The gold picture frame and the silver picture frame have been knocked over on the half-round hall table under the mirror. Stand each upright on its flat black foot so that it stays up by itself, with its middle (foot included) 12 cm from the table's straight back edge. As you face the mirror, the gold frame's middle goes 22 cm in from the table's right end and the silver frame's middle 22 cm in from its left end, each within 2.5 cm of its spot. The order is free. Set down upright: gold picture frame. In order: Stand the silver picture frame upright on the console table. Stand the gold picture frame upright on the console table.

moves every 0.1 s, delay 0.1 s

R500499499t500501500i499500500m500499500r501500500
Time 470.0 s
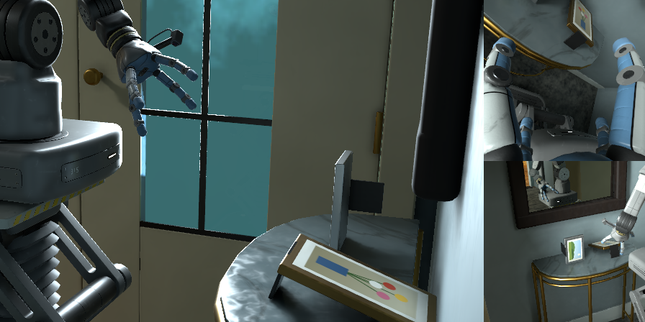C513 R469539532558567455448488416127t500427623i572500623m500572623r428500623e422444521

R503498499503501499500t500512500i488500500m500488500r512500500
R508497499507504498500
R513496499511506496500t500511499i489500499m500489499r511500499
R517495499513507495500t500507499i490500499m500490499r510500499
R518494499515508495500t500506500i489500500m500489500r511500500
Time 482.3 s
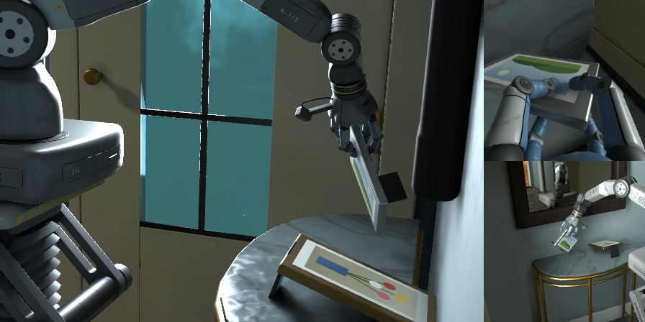C513 R556559544526588540553452570020t500484622i516500622m500517622r483500622e478482509

R493508505483493499500i471501479r529501480
R491509504483493499500i471501479r529501480
R489509504482493500500i471501479r529501480
R488510503482494501500i471501479r529501480
R487511501482494501500i471501479r529501480
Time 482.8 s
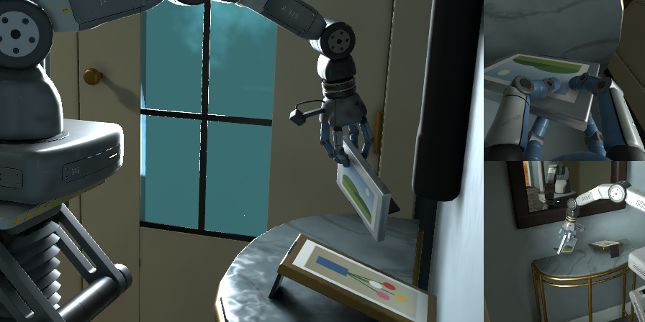C513 R552565546522597513542479588020t500484622i516500622m500517622r483500622e477486518

R486512500482494502500i471501479r529501480
R486511500482495502500i471502479r529502480
R486512500483496501500i471502479r529502480
R487513499485496501500i471502479r529502480
R489516499488497501500i471502479r529502480
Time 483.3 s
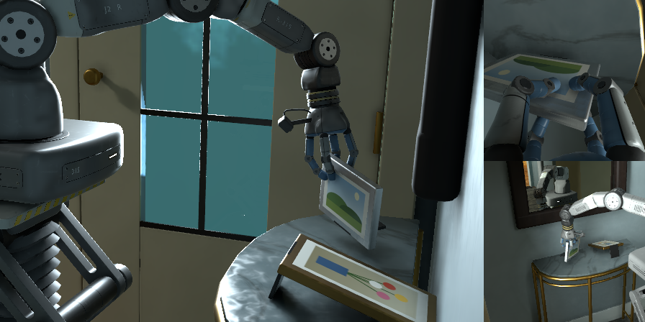C513 R546573546519597483534510594020t500484622i516500622m500517622r483500622e476493528

R491518499491498500500i471502479r529502480
R494515500t500519489i471502479r529502480
R497511499498499500500i471502479r529502480
R499505499i471502479r529502480
Ri471502479r529502480
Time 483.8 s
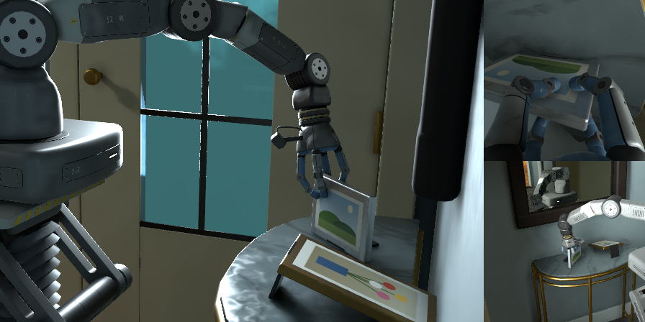C513 R543581546518594472531521593020t500484622i516500622m500517622r483500622e476500532

Ri471502479r529502480
Ri471502479r529502480
R499500499t500515492i477502486m500476485r523502486
Rt500505498i491501496m500491496r508501496
Rt500499500i501500500m500501500r499500500
Rt500497500i503500500m500503500r497500500
Rt500495500i505500500m500505500r495500500
Rt500487500i513500500m500512500r488500500
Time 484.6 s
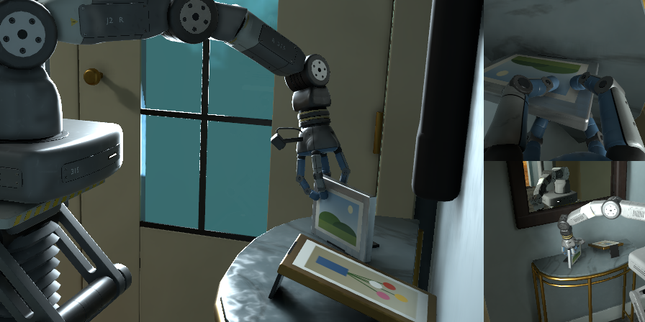C513 R543582546518594472531521593025t500481622i519500622m500520623r481500622e476501532

Rt500486500i515500500m500513500r486500500
R498498500t500491500i510500500m500509500r491500500
R498498500t500497500i504500500m500503500r496500500
Rt500501501i500500501r500500501
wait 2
Ri499500500
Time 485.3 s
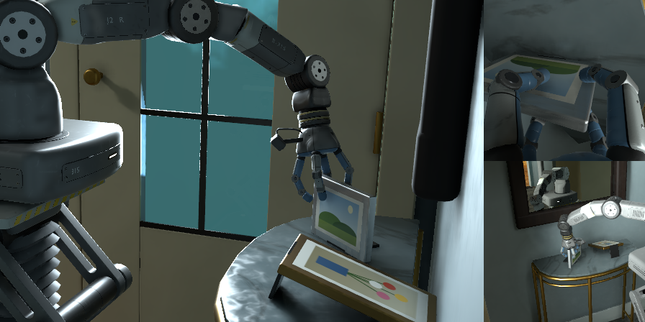C513 R543582546518594472531521593048t500470623i531500623m500530623r469500623e476501532

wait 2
R495485505t500488500i511500500m500512501r489500500
R492471512i512500500r488500500
R489462515499498499500m500511500
R488459515496496499500
R491466508492492499500
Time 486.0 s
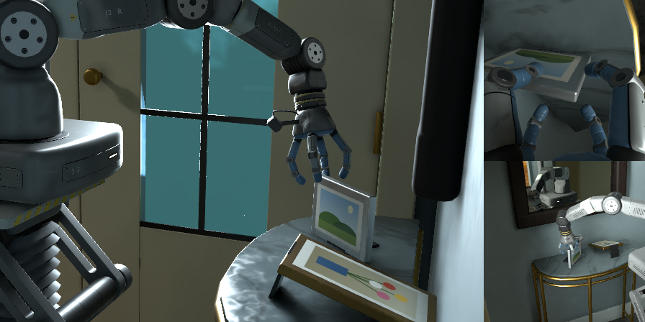C513 R541572550519594472530521593068t500459624i540500623m500540624r460500623e473494534

R495476500488489498500
R496483494486487498500
R496487492486487498500
R497488491486487498500t500499500
R498490490486487499500
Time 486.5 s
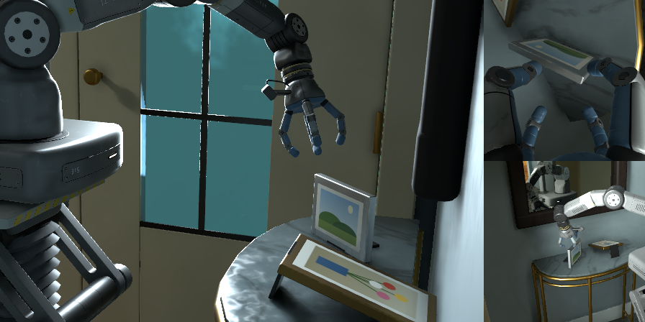C513 R538559551529586458511541591071t500458623i542500623m500542623r458500623e468486537

R498492488485488500500
R498493486485488501500
R497494486485489502500
R497496484485489502500
R497498482485489503500
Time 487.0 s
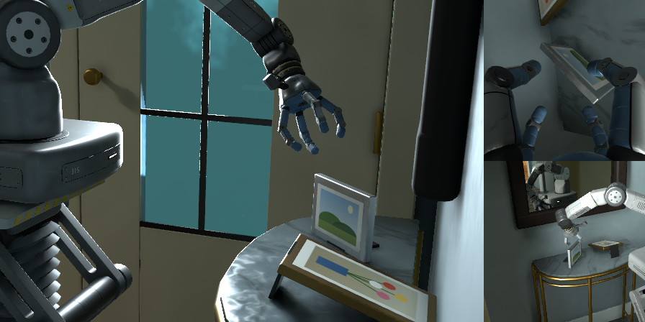C513 R538555544539573444490564576072t500457623i542500623m500542623r458500623e466483539

R496500480485490505500
R495502479484491506500
R495504477484491506500
R495507475485492508500
R494509473486493510500
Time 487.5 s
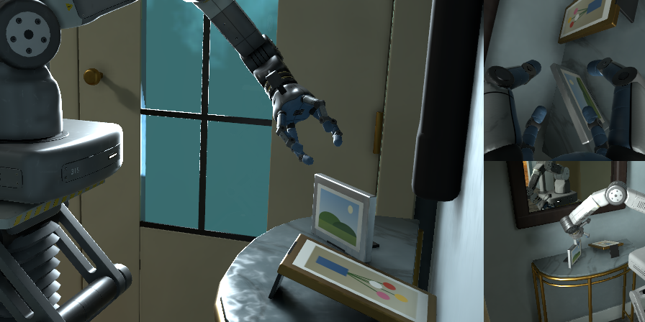C513 R536556533545559433470581550072t500457623i542500623m500542623r458500623e465481538

R493512472486494511500
R493514472486495511500
R493517474487495513500
R494519476488496514500
R495520479488497514500
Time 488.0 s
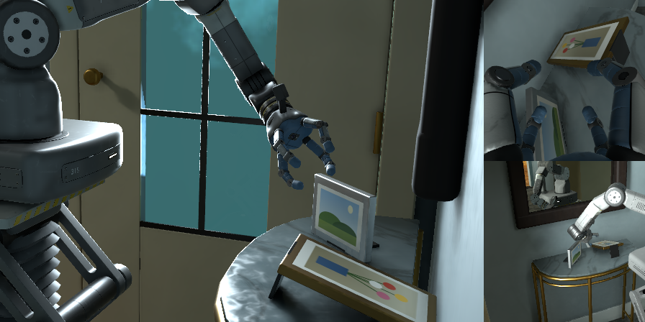C513 R533563518541550424447581524072t500457623i542500623m500542623r458500623e469485535

R496521482488497514500
R497522487489498514500
R497523491489498515500
R495524493489499515500
R493523494489500514500
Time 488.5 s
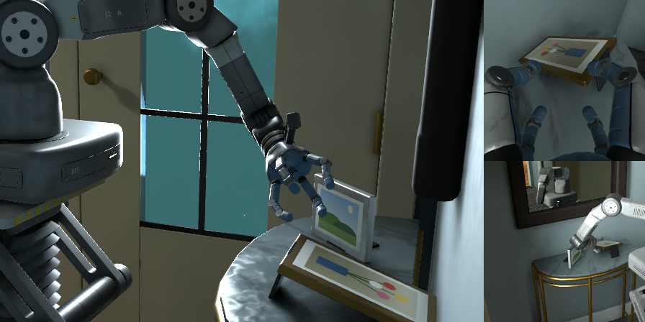C513 R530576509532542415425566505072t500457623i542500623m500542623r458500623e474499535

R491521496490501513500
R490517497492502512500
R493510498496501507500
R497502499499500502500
hold
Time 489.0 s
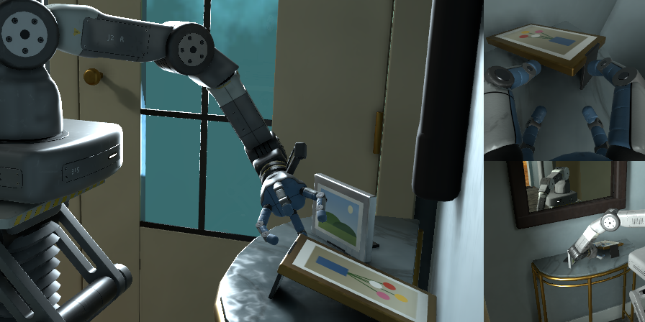C513 R526586507521535409412547497072t500457623i542500623m500542623r458500623e474515535

hold
R499499499
hold
hold
R500499499
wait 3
R503501488t500503500i496500500m500496500r504500500
